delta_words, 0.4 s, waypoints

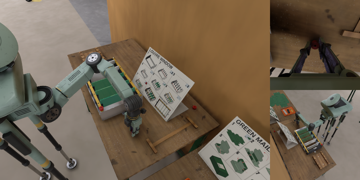R -9 838 478, 0 100 -1, 64 -1 -77, 24. Base. Camera 871, 0 72 69, 100 0 0

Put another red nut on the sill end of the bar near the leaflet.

R left 25 up 74 away 95 ccw 23 close 23 B500500500
